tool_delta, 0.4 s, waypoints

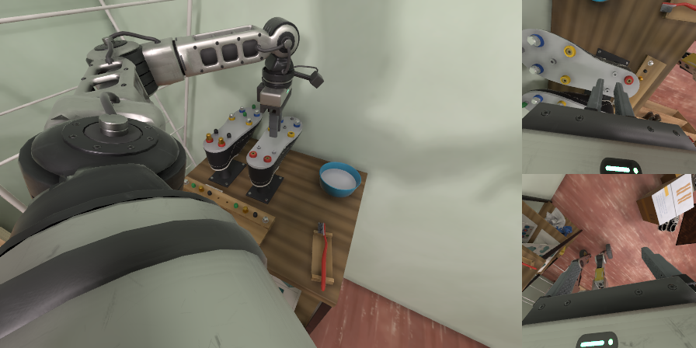R 431 267 -130, 0 100 0, 53 0 -85, 110. L 37 308 487, 0 100 1, -32 1 -95, 20. Base. Head 58 44. Camera 530, 0 69 72, 100 0 0

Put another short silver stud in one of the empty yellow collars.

L519612539498501510500 B500500500
